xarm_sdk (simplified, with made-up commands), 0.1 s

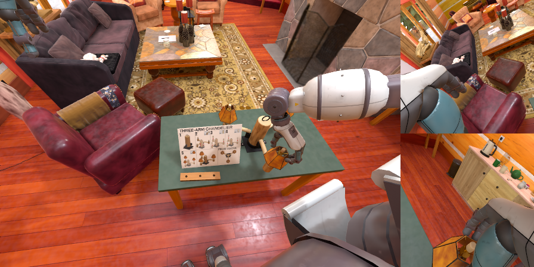R 301 -505 899, 3 -2 -100, -97 -23 -2, 61, tips 21 18 153, 34 99 155, 8 99 155. L 688 166 1335, 0 0 -100, -100 0 0, 119, tips 22 14 152, 30 -130 154, 6 -130 154. Base. Camera 131 -31 1510, 54 -25 -81, -42 -91 0
right.set_servo_cartesian([300.6, -505.2, 898.9, -178.8, -1.3, -76.9])
right.set_gripper_position(437)
right.move_thumb(20.6, 17.6, 152.9)
right.move_index(33.7, 98.9, 154.5)
right.move_middle(8.3, 99.2, 154.7)
left.set_servo_cartesian([688.0, 166.0, 1335.2, -179.8, -0.1, -90.0])
left.set_gripper_position(850)
left.move_thumb(21.5, 13.6, 151.9)
left.move_index(29.9, -129.6, 153.6)
left.move_middle(5.8, -130.1, 154.5)
base.move(0.0, 0.0, 0.0)

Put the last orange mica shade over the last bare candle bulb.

right.set_servo_cartesian([299.3, -505.7, 920.9, -178.7, -1.4, -76.9])
right.set_gripper_position(464)
right.move_thumb(21.3, 15.3, 152.9)
right.move_index(33.7, 100.3, 154.5)
right.move_middle(8.3, 101.3, 154.7)
left.set_servo_cartesian([687.8, 166.4, 1335.2, -179.8, -0.1, -90.0])
base.move(-0.2, 0.1, 0.0)
